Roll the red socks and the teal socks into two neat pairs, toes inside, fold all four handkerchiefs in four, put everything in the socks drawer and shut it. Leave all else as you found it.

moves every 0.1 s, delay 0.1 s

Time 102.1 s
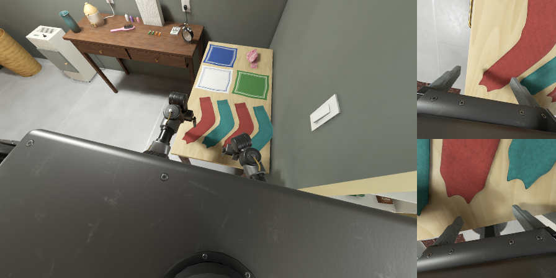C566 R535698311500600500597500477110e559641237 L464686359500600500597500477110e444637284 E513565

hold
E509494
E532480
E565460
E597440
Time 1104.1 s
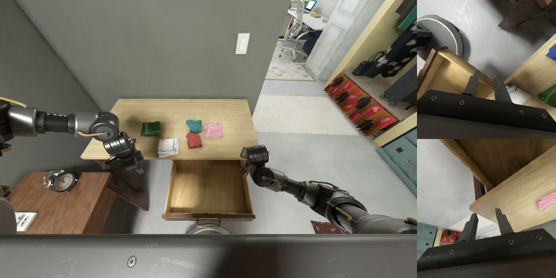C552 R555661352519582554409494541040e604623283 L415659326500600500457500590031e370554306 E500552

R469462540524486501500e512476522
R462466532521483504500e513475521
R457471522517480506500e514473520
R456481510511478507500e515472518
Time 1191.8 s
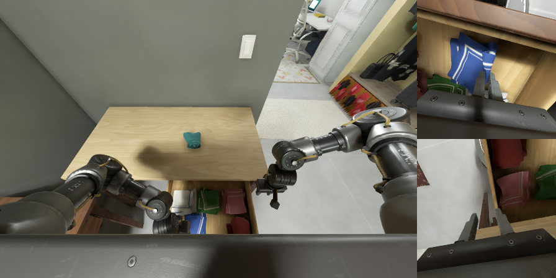C552 R564671300500600500400500500040e616571313 L468703267517598503401517500009e403613301 E500552

Le492499497
hold
hold
hold
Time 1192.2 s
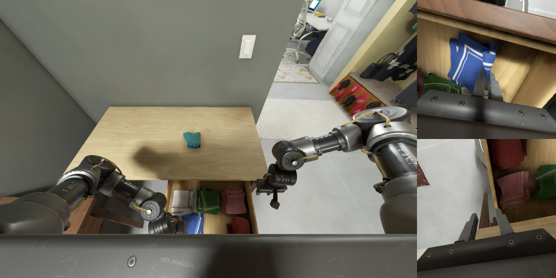C552 R564671300500600500400500500040e616571313 L467703267518598503402518500009e401613300 E500552

hold
hold
L499500500
hold
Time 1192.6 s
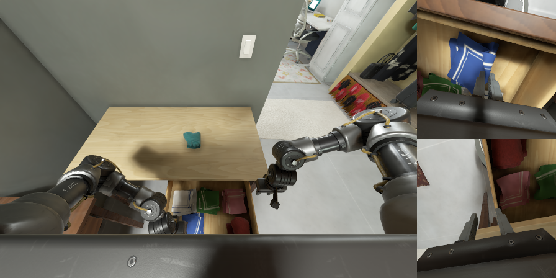C552 R564671300500600500400500500040e616571313 L467703267518598503402518500009e401613300 E500552

hold
hold
L495503499e489503491
L489505498e477504482
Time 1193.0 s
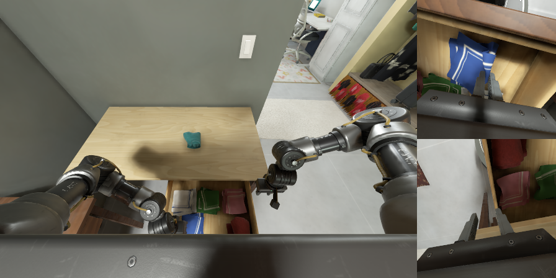C552 R564671300500600500400500500040e616571313 L466703267518598503402518500009e401613300 E500552

L486506498500500499500e475501482
L486505498500500498500e479498488
L488505499
L491504499500500500500
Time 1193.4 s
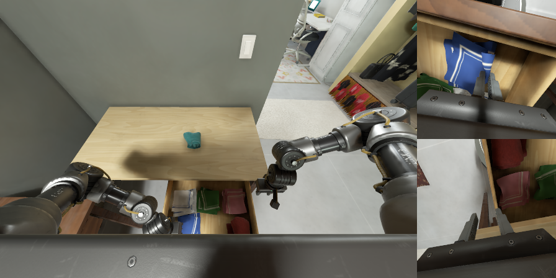C552 R564671300500600500400500500040e616571313 L460706266519598503402519500009e391613293 E500552

L492503499500500501500
L492503499500500502508
L494502499500500503500
L497501500500500504510
